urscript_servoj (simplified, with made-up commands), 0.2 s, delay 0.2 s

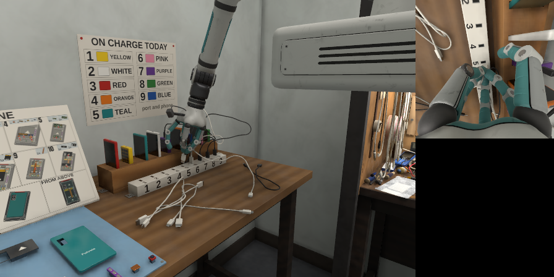R joints 13 58 91 33 26 17, 652 -78 99, 18 20 -96, 52 -85 -8, 0, tips 0 -7 145, 48 -16 146, 5 3 144, -5 9 146, -9 -2 147. Torso joints 851. Base. Camera -31 560 354, 65 -72 -23, -74 -67 -1
servoj([0.2314, 1.0149, 1.5955, 0.5673, 0.4572, 0.2983])
rq_move(255)
set_thumb([0.000, -0.007, 0.145])
set_index([0.048, -0.016, 0.146])
set_middle([0.005, 0.003, 0.144])
set_ring([-0.005, 0.009, 0.146])
set_little([-0.009, -0.002, 0.147])
set_torso([0.851])
set_base([0.000, 0.000, 0.0000])

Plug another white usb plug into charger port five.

servoj([0.2126, 1.0132, 1.6308, 0.5959, 0.3807, 0.4437])
set_thumb([0.000, 0.008, 0.134])
set_middle([-0.003, -0.004, 0.137])
set_ring([0.002, -0.003, 0.138])
set_little([0.005, 0.001, 0.139])
set_base([0.000, 0.000, 0.0002])
